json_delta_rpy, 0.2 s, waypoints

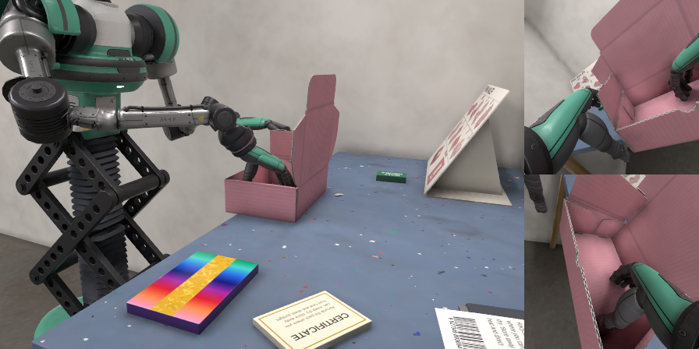R 560 -89 797, 2 -1 -100, 72 70 1, 70, tips 15 4 124, 21 89 125, 4 90 125, -12 89 122, -27 92 108. L 507 90 865, 54 4 -84, -82 -18 -54, 96, tips 15 12 123, 21 -105 124, 4 -107 125, -13 -107 121, -28 -105 102. Base. Camera 890 -914 1089, -37 89 -25, 92 38 1

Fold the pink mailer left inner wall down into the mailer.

{"right": {"position": {"x": -1.6, "y": -1.3, "z": -18.3}, "rotation": {"roll": 0.0, "pitch": 0.8, "yaw": 0.0}, "grip": 0.58, "thumb": {"thumb_x": 1.9, "thumb_y": 13.7, "thumb_z": 0.0}, "index": {"index_x": 0.0, "index_y": -0.2, "index_z": 0.0}, "middle": {"middle_x": 0.0, "middle_y": -0.1, "middle_z": 1.0}, "ring": {"ring_x": 0.0, "ring_y": 0.2, "ring_z": 0.0}}, "left": {"position": {"x": 10.5, "y": -13.4, "z": 2.8}, "rotation": {"roll": 3.5, "pitch": 0.3, "yaw": -3.5}, "thumb": {"thumb_x": 0.0, "thumb_y": 0.1, "thumb_z": 0.0}, "index": {"index_x": 0.0, "index_y": 2.0, "index_z": 0.0}, "middle": {"middle_x": 0.1, "middle_y": 0.1, "middle_z": 0.0}, "ring": {"ring_x": 0.1, "ring_y": 0.7, "ring_z": 0.0}, "little": {"little_x": -0.1, "little_y": -0.1, "little_z": 0.2}}, "base": {"forward": 0.2, "left": -0.1, "turn_left": 0.0}}
